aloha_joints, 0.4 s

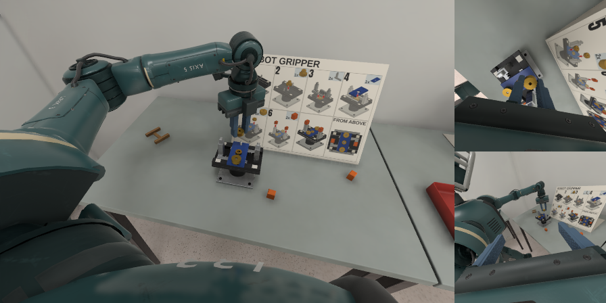R joints 1 54 48 119 -37 92 -32, 280 -302 362, 17 97 -19, 98 -18 -5, 110. L joints 82 49 -76 97 -95 99 110, 484 251 136, 0 2 -100, 89 -45 -1, 24. Torso joints 354. Base. Head 33 45. Camera 98 44 485, 60 38 -70, 54 -84 0
[1.426, 0.859, -1.329, 1.693, -1.660, 1.724, 1.916, 0.22, 0.012, 0.950, 0.835, 2.076, -0.650, 1.612, -0.552, 1.00, 0.354, 0.000, 0.000, 0.000, 0.571, 0.781]

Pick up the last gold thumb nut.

[1.403, 0.848, -1.334, 1.697, -1.676, 1.697, 1.960, 0.16, 0.012, 0.950, 0.836, 2.076, -0.650, 1.612, -0.551, 1.00, 0.354, 0.000, 0.000, 0.000, 0.570, 0.781]
